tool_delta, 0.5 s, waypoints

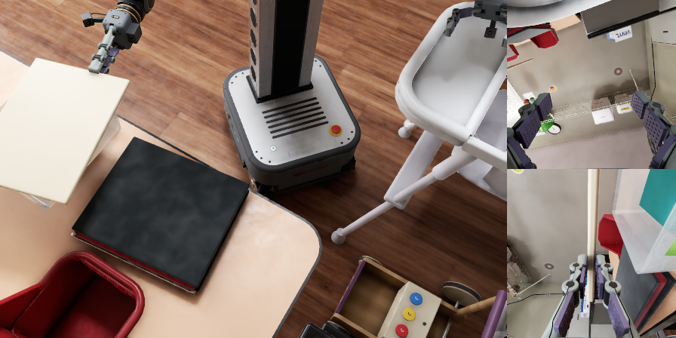R -344 801 681, -27 1 -96, 0 100 1, 11. L 474 749 721, -55 0 -84, 80 -28 -53, 106. Camera 994, 0 88 47, 100 0 0

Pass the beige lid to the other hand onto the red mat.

R432447538502449499489 L459490616519469543500
